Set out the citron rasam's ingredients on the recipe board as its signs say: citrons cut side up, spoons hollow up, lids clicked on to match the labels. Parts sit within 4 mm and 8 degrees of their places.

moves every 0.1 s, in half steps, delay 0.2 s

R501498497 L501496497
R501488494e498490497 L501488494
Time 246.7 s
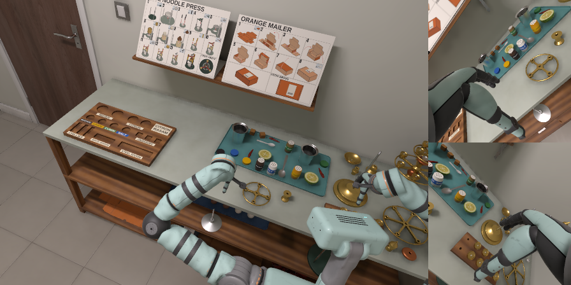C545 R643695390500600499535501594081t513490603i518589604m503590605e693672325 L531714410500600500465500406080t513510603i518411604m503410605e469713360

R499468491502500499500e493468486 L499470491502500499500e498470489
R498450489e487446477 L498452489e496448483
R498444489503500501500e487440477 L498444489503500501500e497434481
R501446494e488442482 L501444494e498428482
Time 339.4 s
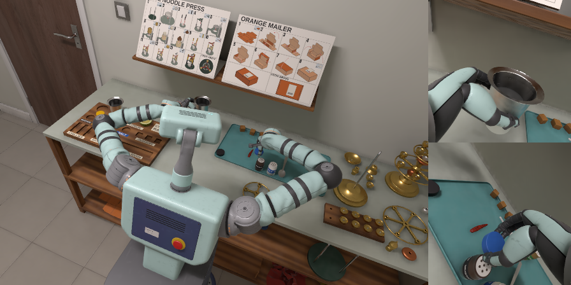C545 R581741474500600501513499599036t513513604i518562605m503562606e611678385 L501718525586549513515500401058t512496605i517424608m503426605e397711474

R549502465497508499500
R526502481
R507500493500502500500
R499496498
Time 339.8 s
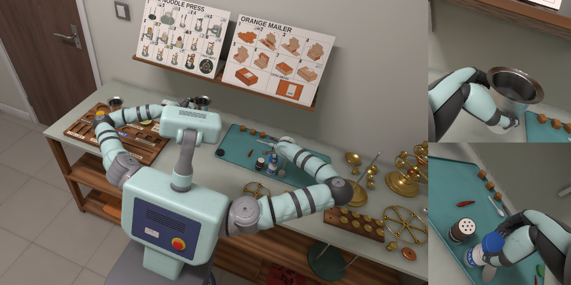C545 R592742466500600500519500598036t513513604i518562605m503562606e614679375 L501718525586549513515500401057t512496605i517425607m503426605e397711474

hold
hold
hold
R497510499
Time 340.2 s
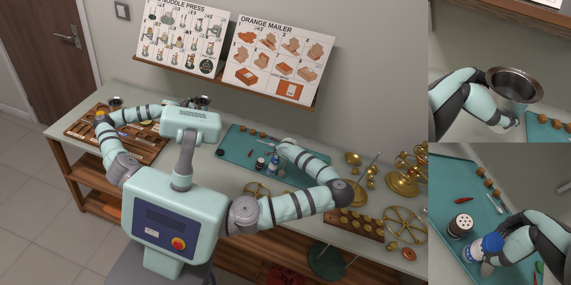C545 R592742466500600500520500598036t513513604i518562605m503562606e614679375 L501718525586549513515500401057t512495605i517424607m503426605e397711474

R497524502
R498526501
R499520498
R498514497
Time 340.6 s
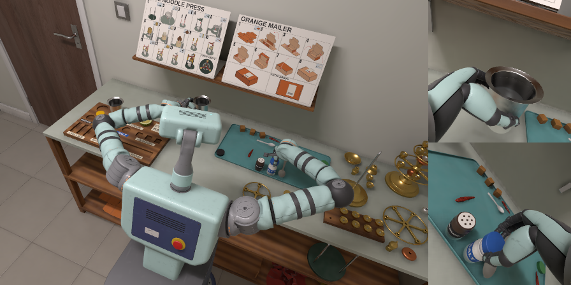C545 R592746467500600500520500598036t513513604i518562605m503562606e614681377 L501718525586549513515500401057t512495605i517424607m503426605e397711474

R498510497
R499504498
R499500498
R499498498
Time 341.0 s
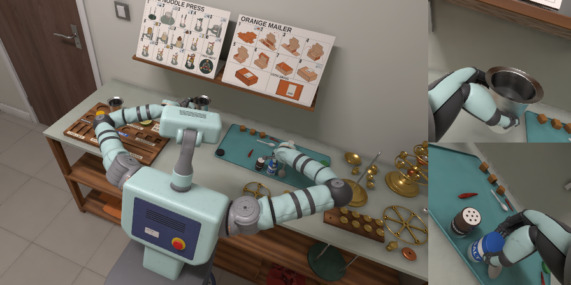C545 R592749466500600500520500598036t513513604i518562605m503562606e614682377 L501718525586549513515500401057t512495605i517424607m503426605e397711474

hold
Rt501511499i499493499m500495499 Lt501472496m501515498
Rt500504500i500498500m500498500
Rt500499500i500501500m500501500
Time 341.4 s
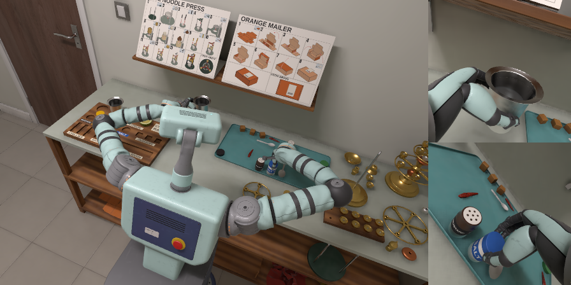C545 R592749467500600500520500598036t513513604i518562605m503562606e614682377 L501718525586549513515500401057t512495605i517424607m503426605e397711474

Rt500499500i500501500m500502500
Rt500499500i500502500m500502500
Rt500498500i500502500m500503500
Rt500495500i500507500m500507500
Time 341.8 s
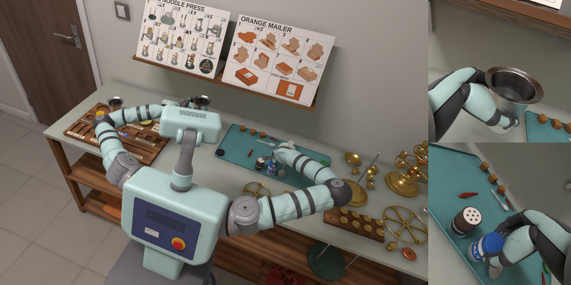C545 R592749467500600500520500598040t513511605i518563605m503564606e614682377 L501718525586549513515500401057t512495605i517424607m503426606e397711474

Rt500493500i500509500m500509500
R499498498t500496500
R501510497
R501524494t500503500i500497500m500496500
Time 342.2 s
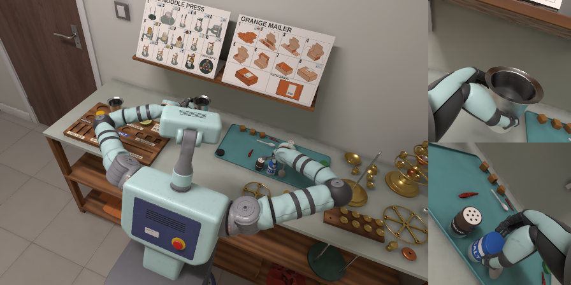C545 R592749467500600500520500598052t513506605i518571605m503571606e614682377 L501718525586549513515500401057t512495605i517424607m503426606e397711474

R499528496t500505500i500495500
R499526498m500495500
R499516498t499504500i500495500m500494500
Rt499504500i500495500m500494500
